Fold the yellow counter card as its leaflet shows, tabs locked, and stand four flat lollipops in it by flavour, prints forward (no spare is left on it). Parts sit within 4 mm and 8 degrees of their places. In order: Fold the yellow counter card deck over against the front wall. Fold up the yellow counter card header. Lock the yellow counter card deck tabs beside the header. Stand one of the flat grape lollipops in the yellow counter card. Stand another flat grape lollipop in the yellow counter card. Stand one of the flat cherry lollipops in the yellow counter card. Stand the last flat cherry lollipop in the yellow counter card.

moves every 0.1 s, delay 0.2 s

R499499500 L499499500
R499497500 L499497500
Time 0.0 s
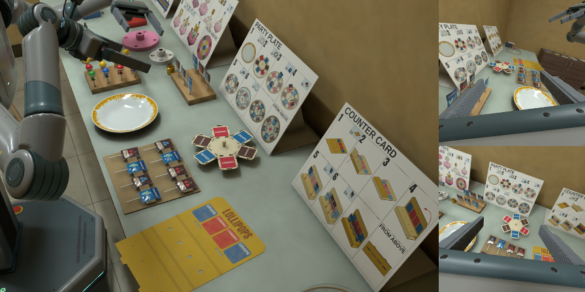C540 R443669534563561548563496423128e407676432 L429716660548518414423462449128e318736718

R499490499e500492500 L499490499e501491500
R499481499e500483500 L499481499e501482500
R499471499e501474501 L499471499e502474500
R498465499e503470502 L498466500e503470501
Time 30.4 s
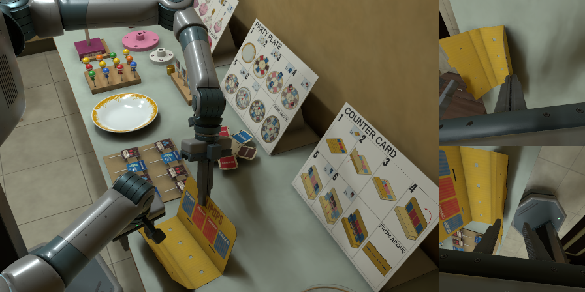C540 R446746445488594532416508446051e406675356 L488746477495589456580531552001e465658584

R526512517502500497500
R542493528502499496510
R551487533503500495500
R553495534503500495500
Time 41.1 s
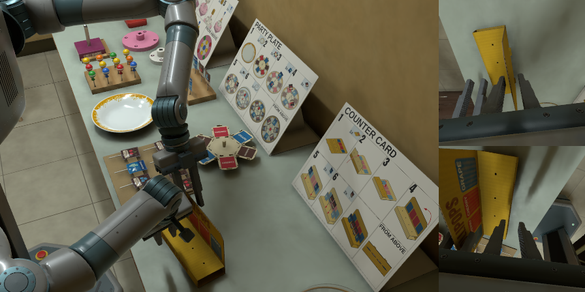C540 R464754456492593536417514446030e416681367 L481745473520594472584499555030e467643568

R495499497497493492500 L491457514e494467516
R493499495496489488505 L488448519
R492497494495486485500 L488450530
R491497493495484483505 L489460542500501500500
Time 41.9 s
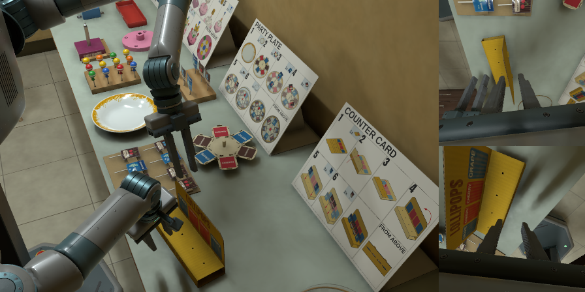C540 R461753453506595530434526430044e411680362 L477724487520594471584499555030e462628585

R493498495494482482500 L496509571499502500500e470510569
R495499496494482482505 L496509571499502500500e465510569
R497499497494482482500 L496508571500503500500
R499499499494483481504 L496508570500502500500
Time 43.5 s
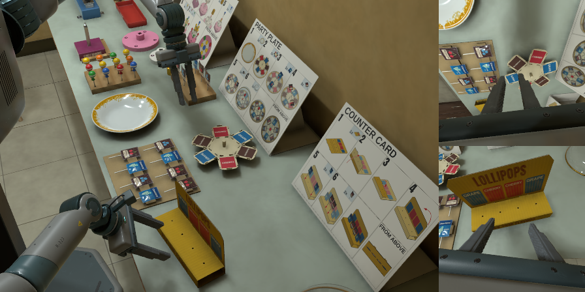C540 R464754454558575533529519406079e397686353 L472734577518592465589500546030e401648658

R510506508495484484500 L496509570500502499500
R510508507496487486500 L496508570500502500500
R511510507498492491500 L496508570500502500500
R510513506499496495500 L497508569500502500500
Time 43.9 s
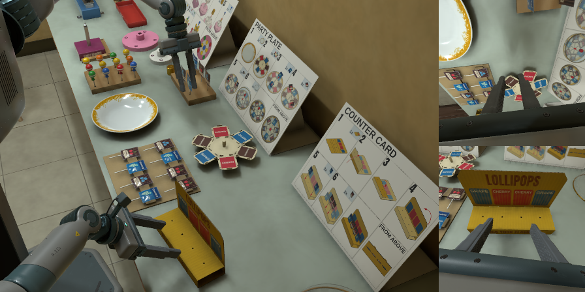C540 R467756457564565540548506413086e394689353 L471737600518591463590500544030e386653663

R507510505 L497507565499502499500
L497506559
L497505547500501499500
L497503533
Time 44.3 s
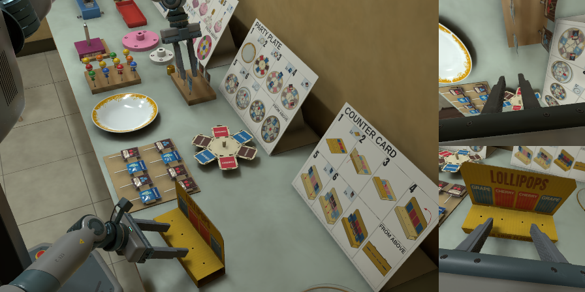C540 R471760459566561544555500417086e394692355 L470740622517591462591501541030e378655664

L498501518501501500500
hold
hold
hold
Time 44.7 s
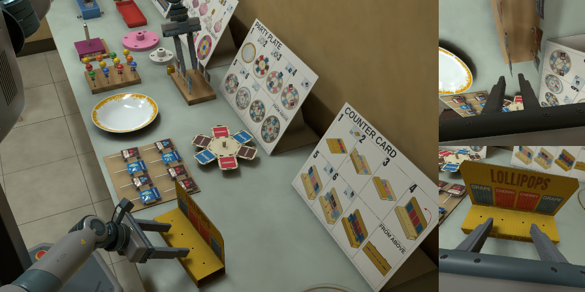C540 R471760459566560544555500417086e395693355 L469741635517590461592500540030e376655665

hold
hold
R499499499
R499499498 L499498498
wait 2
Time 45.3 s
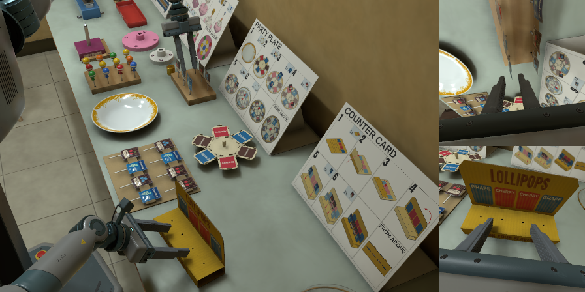C540 R471760459566560544555500416086e395693355 L469742636517591461592500540030e376655665

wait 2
R499503499 L499503499
R499507499 L499508498
R499510499 L499518497
R499509500 L499526496
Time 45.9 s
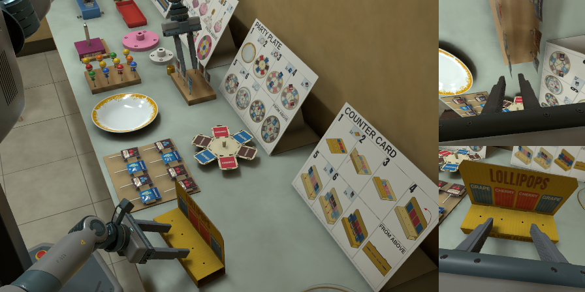C540 R471761459566560544555500416086e394693355 L469742636517591461592500540030e376655665

R499506500 L499530496500499499500
L499529497
L499523498
L499517499
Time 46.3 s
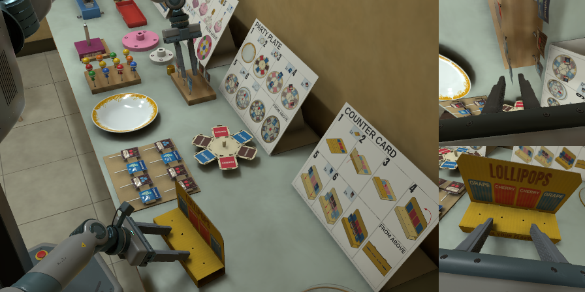C540 R471763459567560544555500417086e394694356 L469749635517591461592500540030e379655664

L499510499
hold
hold
L499499499500500500470
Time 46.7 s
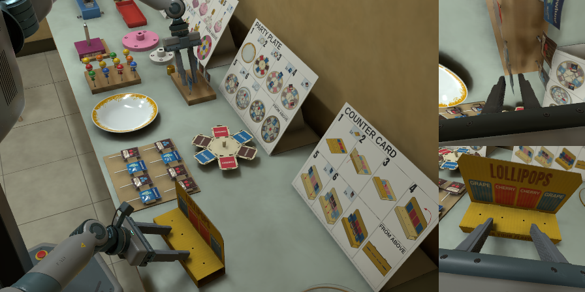C540 R471763459567560544555500417086e394695356 L469756634517590461591500541030e382655664

hold
hold
hold
hold
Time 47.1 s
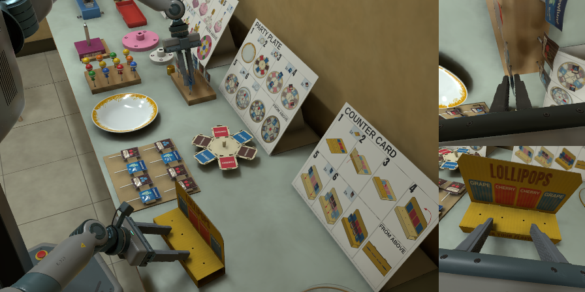C540 R471763459567560544555500417086e394695356 L469756634517590461591500541005e382655664

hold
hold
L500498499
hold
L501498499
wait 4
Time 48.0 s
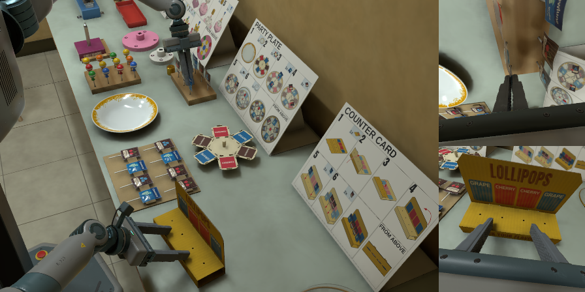C540 R471763459567560544555500417086e394695356 L469756634517591461591500541005e382655664

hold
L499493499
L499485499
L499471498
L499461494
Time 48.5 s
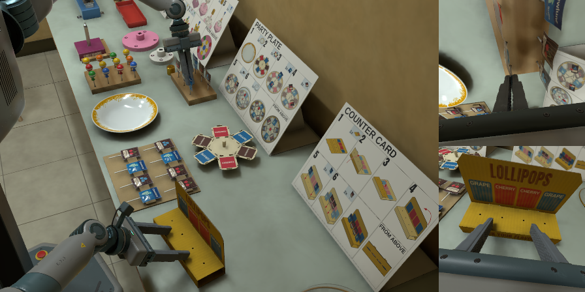C540 R471763459567560544555500417086e394695356 L469756634517591461591500541005e382655664

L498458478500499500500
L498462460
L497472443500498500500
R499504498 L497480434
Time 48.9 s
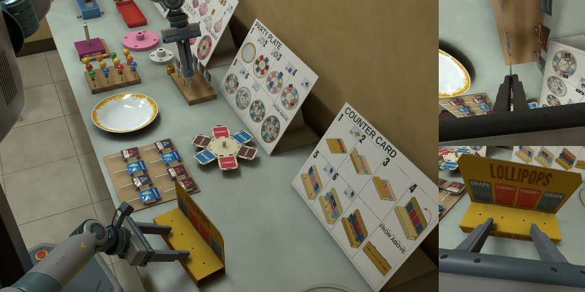C540 R471763459567560544555500417086e394695356 L469744631518591462591499541005e377655665

L496486429
L496488428499499500500
L496489428499498500500
L496489427
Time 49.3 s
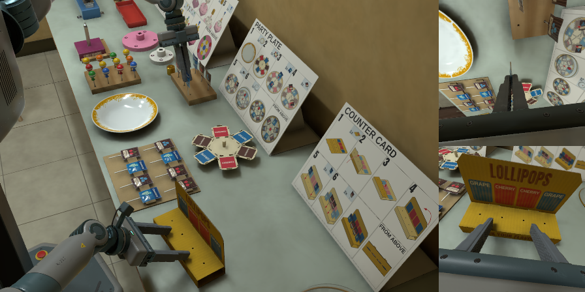C540 R471763459567560544555500417086e394695356 L469738610519591462590499543005e379654664

L496489427e538493490
Re502499502 L497488427499499500500e543490487
L497488428499498500500e547490483
L496489428e551490480
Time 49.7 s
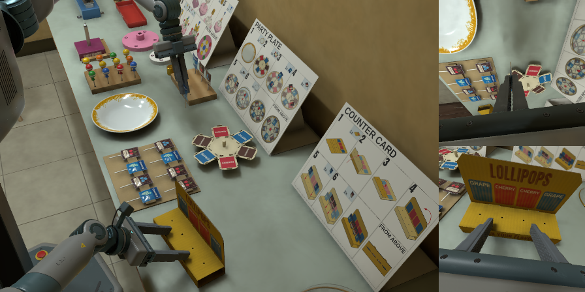C540 R471763459567560544555500417086e394695356 L468735587519591462590499544005e388653662

L496489428e556488474
R498504498499500501500 L495489428500499500500
L496489428500498500500
L496489428
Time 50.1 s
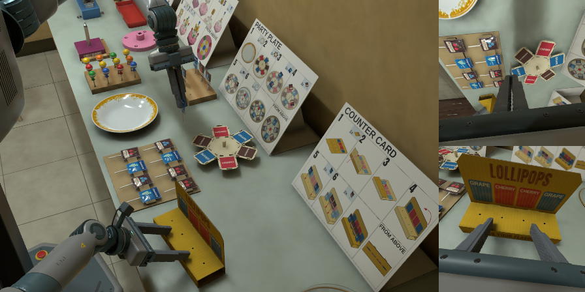C540 R471763459567559544555500417086e394695356 L468732564520591463589500546005e404650657

L496489428
L496489428499499500500e560490451
L496489428499498500500e559490445
L496489428e557491439
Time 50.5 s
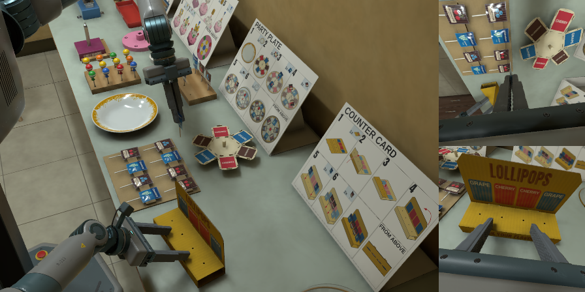C540 R471763459567560544555500417086e394695356 L468728541520591463588499548005e424646645

L496489428e553492437
L496489428499499500500e549493432
L496490428499498500500e545494429
L497490428e540494428
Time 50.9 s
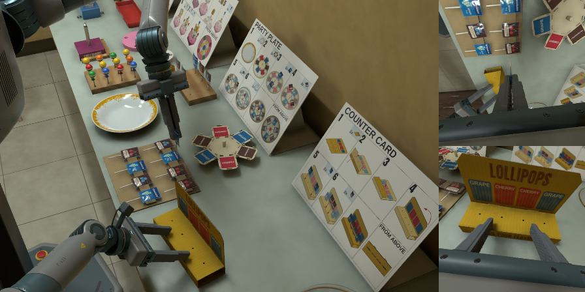C540 R471763459567560544555500417086e394695356 L467725518521591464587500549005e443643627

L499492428500498500500
L503495429
L508500430500498500500
L513505431499498499500
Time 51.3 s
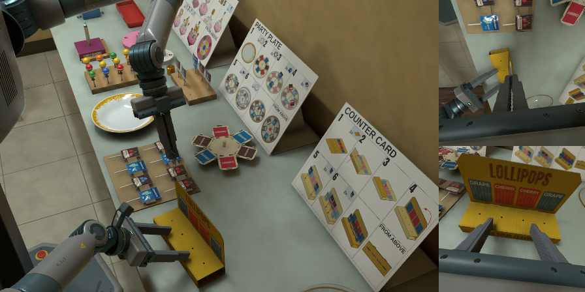C540 R471763459567560544555500417086e394695356 L467722495521591464586500551005e457640604

L519511433e516510432
L524515436499499499500
L529519439499498499500
L532523442
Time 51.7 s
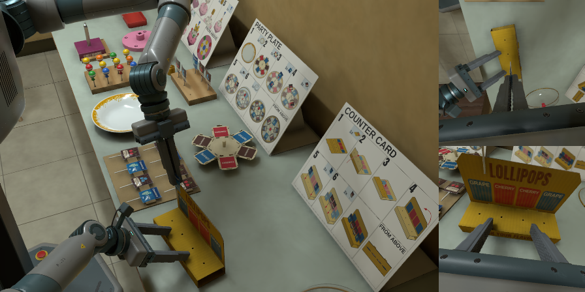C540 R471763459567560544555500417086e394695356 L472725473522591465585500553005e465642581

L534526444499498499500
L534527448
L528531458e498527456
L521534471499499499500e498526466
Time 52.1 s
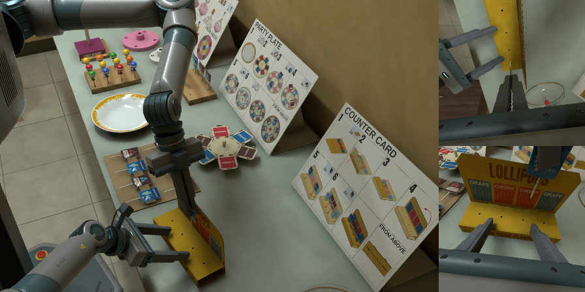C540 R471763459567560544555500417086e394695356 L483732454522591465584500554005e468648562

L512532484
L506527494
L503516499
hold
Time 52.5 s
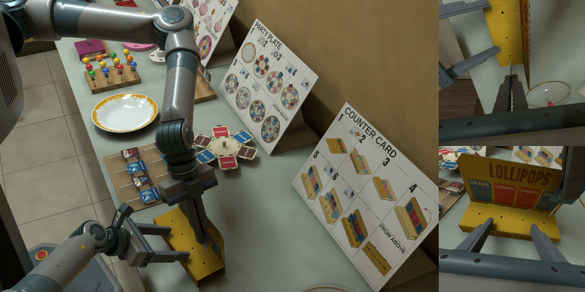C540 R471763459567559544555500417086e394695356 L489743444523591465583500555005e467656549

hold
hold
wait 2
L500499502
L499499503
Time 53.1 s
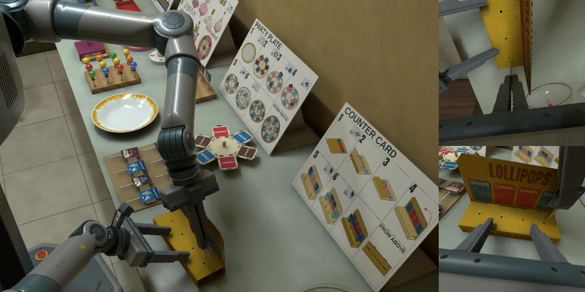C540 R471763459567559544555500417086e394695355 L490746443523591465583500555005e467659548

L499499504
hold
hold
hold
L497500501498500499500
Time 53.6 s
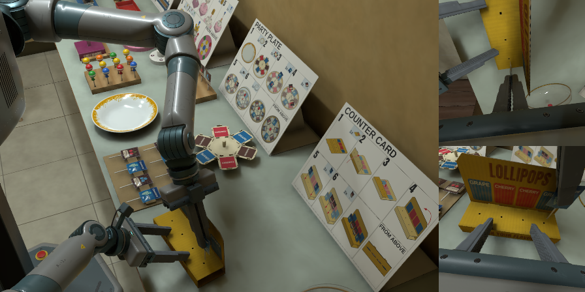C540 R471763459567559544555500417086e394695355 L490746444523591465583500555005e467659549

L495501502497500498500
L495503502
L497504502
hold
L499502501
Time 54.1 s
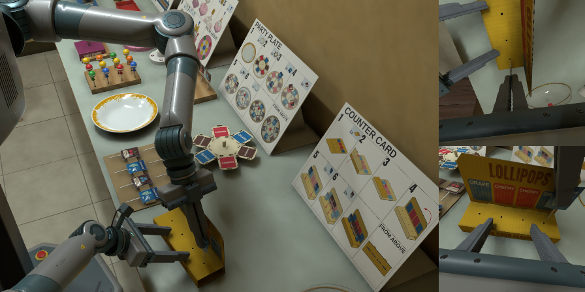C540 R471763459567559544555500417086e394695355 L489746444525589463583500555005e467660550

hold
hold
hold
L499500501
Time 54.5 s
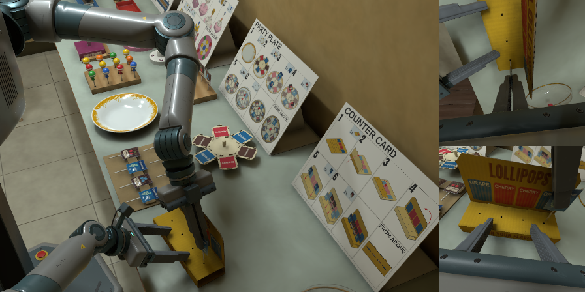C540 R471763459567559544555500417086e394695355 L489747444525589462583500555005e467661551

L499501501
L499503501
L499505501
L500507501
L500508501
L500506501
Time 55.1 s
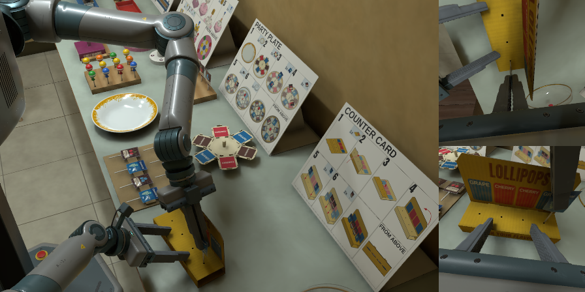C540 R471763459567559544555500417086e394695355 L489748444525589462583500555005e467661550

hold
hold
hold
L499506501
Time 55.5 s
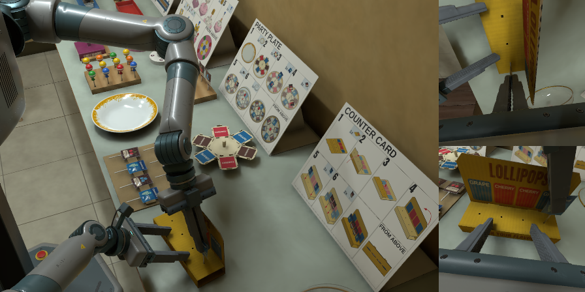C540 R471763459567559544555500417086e394695355 L489751444525589462583500555005e467663550

L499512501
L499517501
L499518500
L499514500
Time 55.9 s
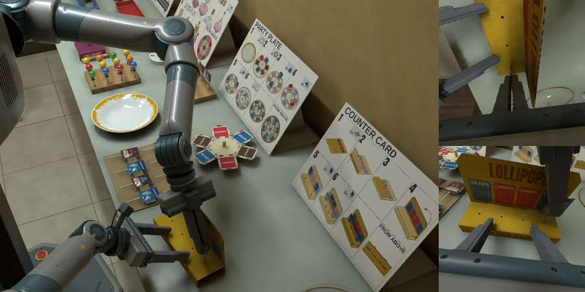C540 R471763459567559544555500417086e394695355 L489753444525589462583500555005e467664550

L499509500
L500504501
L499501501500500500513
hold
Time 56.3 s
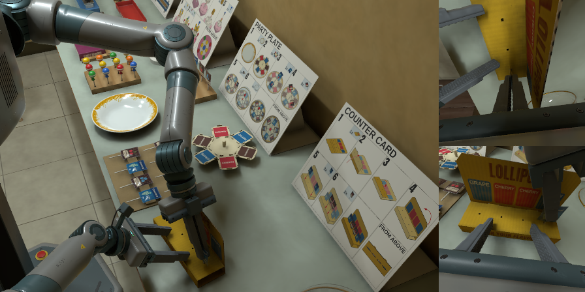C540 R471763459567559544555500417086e394695355 L489758444525589462583500555005e466668549

hold
hold
L500499501
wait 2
L496488506e502489504
L493475512
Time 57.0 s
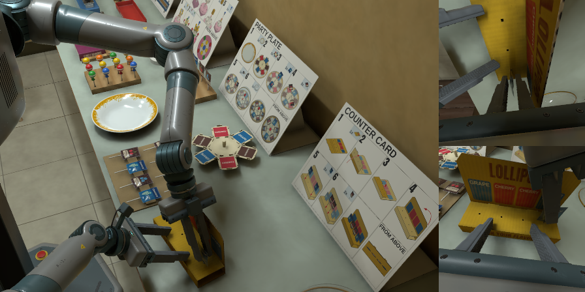C540 R471763459567559544555500417086e394695355 L489758444525589462583500555018e466668549

L488458519
L484449525
L479451534
L473460542500501500500e502470542
